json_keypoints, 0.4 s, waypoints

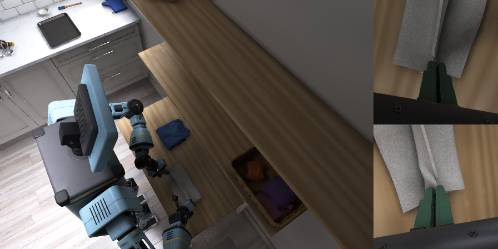R 320 -303 845, 53 31 -79, 82 3 57, 3. L 298 -80 844, 47 -28 -84, -88 -4 -47, 2. Base. Camera 158 -553 2236, 26 43 -87, 85 -53 -1
{"right": {"points": [255.5, -339.7, 939.3, 310.2, -303.2, 838.2, 329.0, -302.6, 851.2]}, "left": {"points": [241.8, -45.8, 945.1, 288.0, -80.2, 839.3, 307.3, -79.4, 849.7]}, "base": [0.0, 0.0, 0.000]}

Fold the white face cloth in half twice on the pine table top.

{"right": {"points": [242.9, -341.0, 934.1, 298.3, -304.8, 833.4, 315.8, -304.2, 845.5]}, "left": {"points": [216.7, -46.2, 927.2, 263.8, -80.3, 821.7, 281.7, -79.4, 831.4]}, "base": [-0.1, -0.1, 0.000]}
